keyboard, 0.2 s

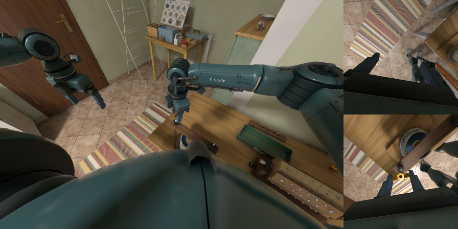R 22 397 309, 0 100 -1, 36 -1 -93, 43. L -327 325 313, 0 100 0, 98 0 -19, 110. Base. Camera 627, 0 79 62, 100 0 0

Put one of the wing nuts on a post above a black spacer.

R> f8 x6
